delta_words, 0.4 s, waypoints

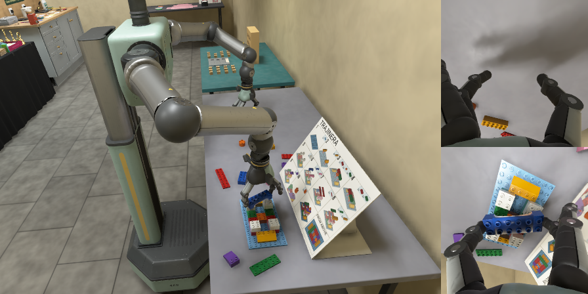R 93 713 721, 0 100 2, 85 -1 52, 89, tips 0 -56 145, 23 83 143, 0 51 147, -23 77 145. L 103 738 1389, 0 100 1, 89 0 46, 76, tips 0 48 145, 23 -102 129, 0 -46 146, -23 -101 131. Base. Camera 1558, -3 57 82, 100 6 0

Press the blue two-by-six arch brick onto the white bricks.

R right 11 down 3 near 71 cw 24 close 15t500532497i500505496m500454490r500500500 L right 0 close 1t500500500i500501501m500500500r500497497 B500500500
